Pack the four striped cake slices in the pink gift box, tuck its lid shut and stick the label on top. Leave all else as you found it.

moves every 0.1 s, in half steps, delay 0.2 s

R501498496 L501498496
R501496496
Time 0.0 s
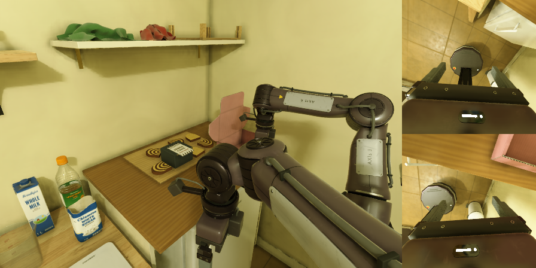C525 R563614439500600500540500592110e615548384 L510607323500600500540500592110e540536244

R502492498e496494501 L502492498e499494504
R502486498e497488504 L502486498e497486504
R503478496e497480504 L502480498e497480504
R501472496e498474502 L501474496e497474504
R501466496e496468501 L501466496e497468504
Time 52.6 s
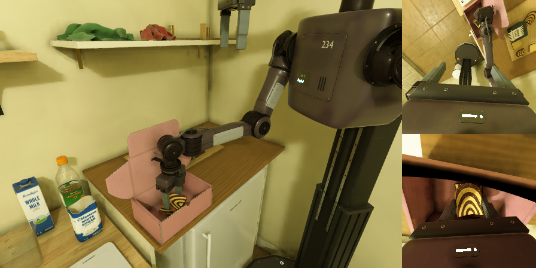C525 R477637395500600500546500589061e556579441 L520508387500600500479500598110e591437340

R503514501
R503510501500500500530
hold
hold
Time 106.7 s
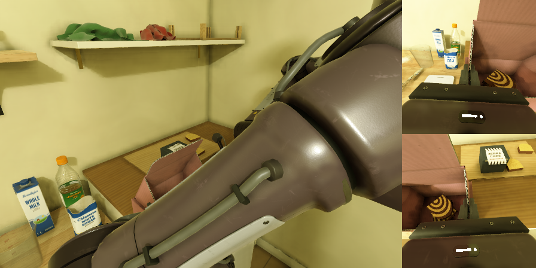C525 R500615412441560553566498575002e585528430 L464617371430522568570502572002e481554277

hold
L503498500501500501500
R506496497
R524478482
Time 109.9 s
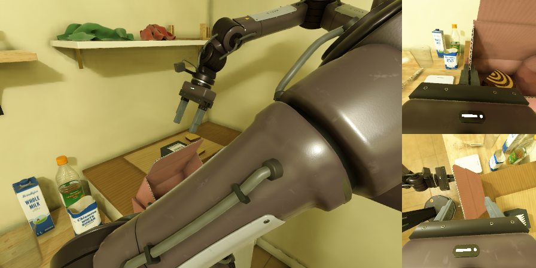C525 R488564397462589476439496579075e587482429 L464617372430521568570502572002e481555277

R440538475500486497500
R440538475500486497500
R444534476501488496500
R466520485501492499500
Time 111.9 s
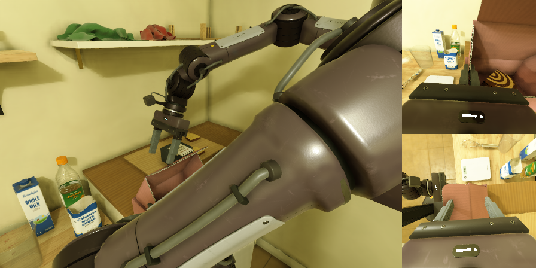C525 R472584383471591471427499568074e564494415 L464617371430520568570502572002e482555278

R510542496506498503500e492524497
R504542501506498503500e490528496
R498540507503500503500e490530496
R496540510504500504500e489526491
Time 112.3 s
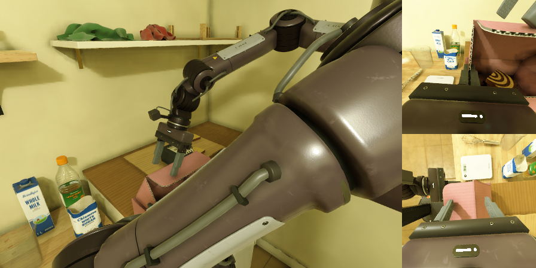C525 R474593381469591473426495568074e564497416 L464617371430520568570502572002e482555278

R491536514
R490534515504500504472
R488526514508500509500
R493522510511500511500
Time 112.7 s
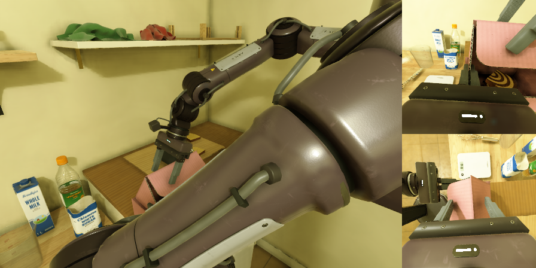C525 R471601383467591474427493568075e562502414 L464617371430521568570502572002e481555277

R494516508513500513500
R496514510513500513500
R496506510508500509500
R503504503503500503500
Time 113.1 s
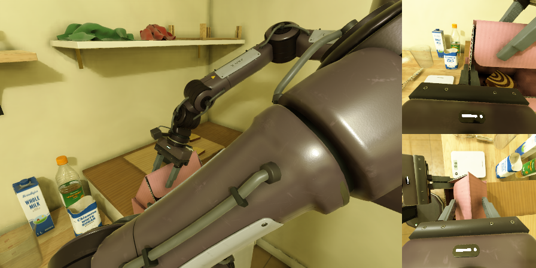C525 R470605385461590481427482566055e562505414 L464617372430522568570502572002e481555277

hold
hold
L503498500501500501518
hold
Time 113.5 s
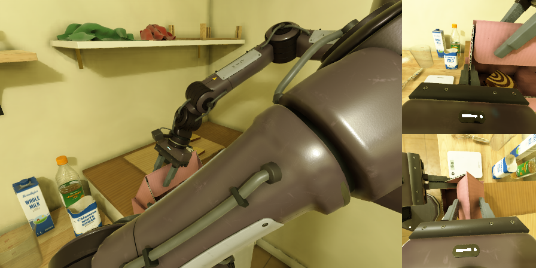C525 R469606386458589483428478566047e562505415 L464617372430521568570502572002e481555277

hold
hold
hold
hold
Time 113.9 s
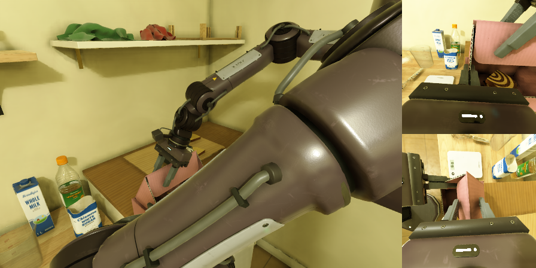C525 R469606386458589483428478566047e562505415 L464617372430521568570502572007e481555277

hold
hold
L516494488
L539488465e516508465
L552482447e526512444
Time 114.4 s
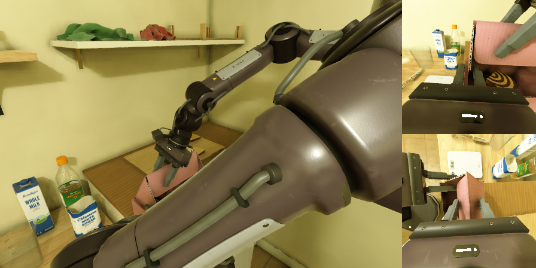C525 R469606386458589483428478566047e562505415 L464617371429521568570502572020e481555278

L552480439500500500500e526508438
R507508499506500506500 L525476431500500500500e515490427
R514516492517500517500 L481474423499500499500e504460410
R519524488524500524500e511522514 L454478430492500491500e491432414
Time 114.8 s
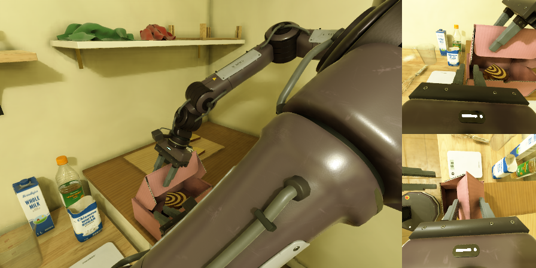C525 R469606386457589484428478566047e562505415 L473613359430522568570501572020e486557267

R517528486525500526500e508534514 L451486450485500484500
R516530488524500527500e506536509 L461494471482502478500
R514532489524500527500e504542504 L469498483481502477500
R513532490525500526500e503550500 L476500487479500478500
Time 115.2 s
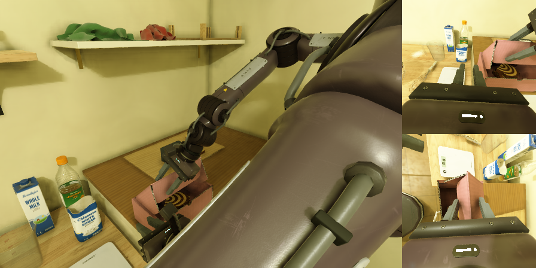C525 R472611383442581499435454560048e564508417 L464609346432533566570501571020e485544250

R511532492525500526500e503552497 L479500490481500480500
R511526495515500516503e504542499 L482502493483500483500
R510512496499500499500 L486500494486500486500
R507502496487500487500 L493500496489500489500
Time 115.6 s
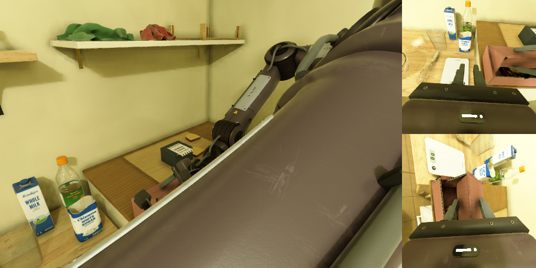C525 R474617381427567512446432550048e565518418 L458610343439552560570500571020e482529243

R507498496485500484500 L494500497490500490500
R509498494482500481505 L492500497489502486500
R511498492478498477500 L486502494485502481500
R513496490476498473504 L483502494481500480500
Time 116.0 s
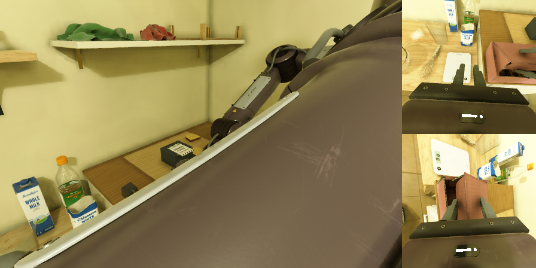C525 R475618380433574506440442555057e567520419 L456610343444562555570500571020e482524240

R514496489476500473500 L483502491481500480500
R513496490476500473500e494494494 L483502491479500478500
R511500492474500473500e490496490 L485502490479500478500
R510504493474500473500 L483500491479500478500
